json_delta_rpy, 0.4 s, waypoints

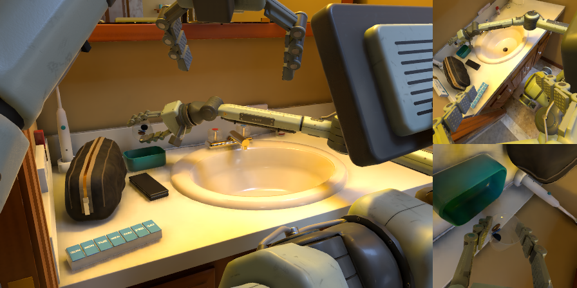R 839 215 100, 69 64 -34, -7 53 84, 55. L 241 221 342, 55 -41 -73, -64 -76 -6, 116. Camera -148 430 397, 86 -40 -33, -43 -90 0

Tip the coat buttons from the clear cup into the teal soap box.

{"right": {"position": {"x": -4.9, "y": 5.0, "z": -7.8}, "rotation": {"roll": -8.4, "pitch": -11.7, "yaw": 5.5}, "grip": 0.40}, "left": {"position": {"x": -0.1, "y": 0.0, "z": 0.0}}}
